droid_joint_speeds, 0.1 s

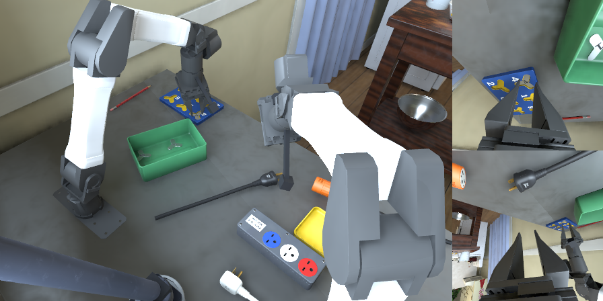R joints 43 14 94 31 90 -5, 401 10 130, 48 45 -75, -72 69 -6, 26. L joints -1 26 90 56 100 55, 453 300 38, 13 17 -98, -84 54 -2, 29. Camera -92 -211 650, 56 41 -72, 61 -79 2

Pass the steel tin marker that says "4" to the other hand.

[0.00, 0.00, 0.00, 0.00, 0.00, 0.00, 0.65, 0.08, -0.25, -0.58, 0.71, 0.03, 0.06, 0.47]
